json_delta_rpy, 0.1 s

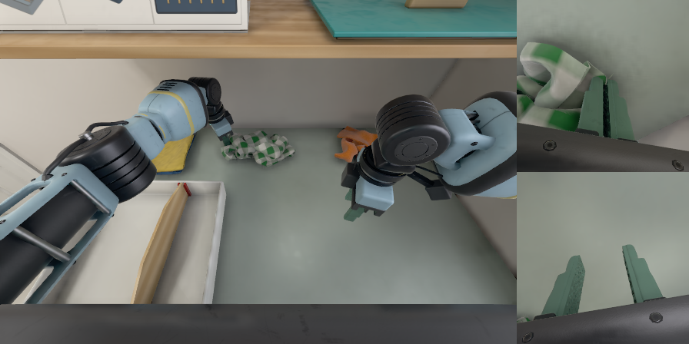R 399 -200 900, 0 -1 -100, -95 32 0, 40. L 704 111 795, 8 -16 -98, 87 49 -1, 3. Base. Head 0 52. Camera 197 0 1278, 62 0 -79, 0 -100 0

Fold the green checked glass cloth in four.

{"left": {"position": {"x": -2.7, "y": -3.2, "z": 4.5}, "rotation": {"roll": 1.4, "pitch": -1.7, "yaw": -2.5}, "grip": 0.04}}
